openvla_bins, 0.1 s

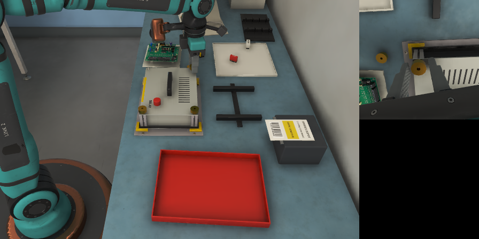R 46 -180 1027, 0 71 71, 18 70 -70, 32. Camera 671, 0 -71 -70

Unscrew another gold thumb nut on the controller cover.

128 128 129 128 157 157 88
